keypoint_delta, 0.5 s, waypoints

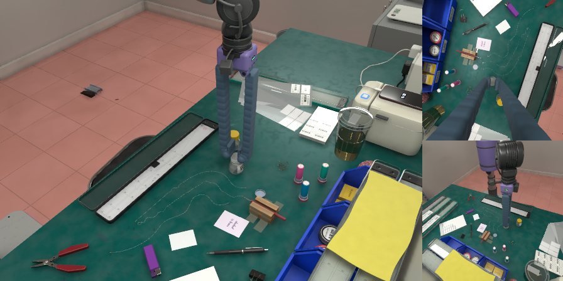R 48 691 755, 1 100 0, -89 1 46, 18. Camera 767, -2 65 76, 100 3 0

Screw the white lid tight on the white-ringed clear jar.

R498525498480501489513500512
